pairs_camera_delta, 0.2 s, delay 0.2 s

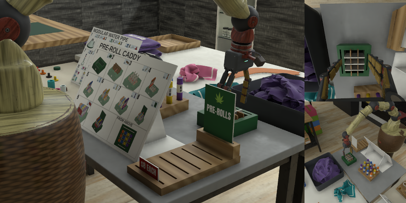R 267 2 1437, -5 91 41, -77 23 -59, 92. Base. Camera 598, 0 -94 -35

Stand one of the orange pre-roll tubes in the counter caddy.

position x=-74 y=-50 z=+28 rotation rx=-0.9 ry=-9.2 rz=-4.1 grip=-47 | base forward=+0 left=+0 turn_left=+0.0
